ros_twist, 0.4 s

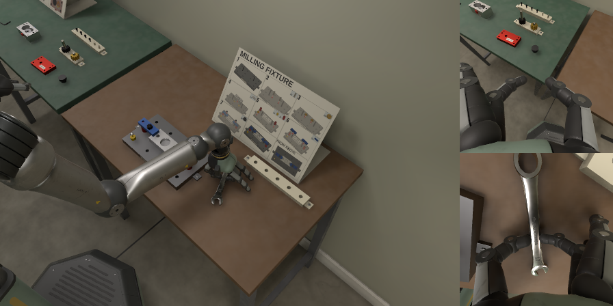R 507 -487 8, 1 -6 -100, 17 -98 7, 11, tips 0 -17 129, 23 89 140, 0 12 132, -23 90 139. L 459 289 175, 75 14 -64, 18 -98 -1, 30, tips 0 24 145, 23 -101 131, 0 -23 146, -23 -100 132. Base. Camera -146 -821 1158, 53 26 -81, 43 -90 0

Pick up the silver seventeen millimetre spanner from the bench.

right_twist: {linear: {x: -0.001, y: -0.001, z: 0.026}, angular: {x: 0.00, y: 0.00, z: 0.00}}
right_gripper: {position: 0.000}
right_thumb: {thumb_x: 0.000, thumb_y: 0.004, thumb_z: -0.002}
right_index: {index_x: 0.000, index_y: -0.012, index_z: 0.008}
right_middle: {middle_x: 0.000, middle_y: -0.012, middle_z: -0.006}
right_ring: {ring_x: 0.000, ring_y: -0.018, ring_z: 0.009}
left_twist: {linear: {x: 0.000, y: 0.000, z: 0.000}, angular: {x: 0.00, y: 0.00, z: 0.00}}
left_gripper: {position: 0.030}
left_thumb: {thumb_x: 0.000, thumb_y: 0.000, thumb_z: 0.000}
left_index: {index_x: 0.000, index_y: 0.000, index_z: 0.000}
left_middle: {middle_x: 0.000, middle_y: 0.000, middle_z: 0.000}
left_ring: {ring_x: 0.000, ring_y: 0.000, ring_z: 0.000}
cmd_vel: {linear: {x: 0.000, y: 0.000}, angular: {z: 0.000}}
